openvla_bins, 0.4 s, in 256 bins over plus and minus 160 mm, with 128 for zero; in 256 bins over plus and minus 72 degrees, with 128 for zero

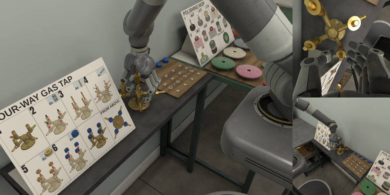R -24 -19 1037, 0 79 61, 93 22 -29, 39, tips 0 -32 176, 30 30 178, 0 30 178, -30 30 178. Base. Camera 727, 0 -79 -61

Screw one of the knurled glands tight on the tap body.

128 127 129 128 71 84 67 128 128 128 128 128 128 128 128 128 128 128 128 128 128 128
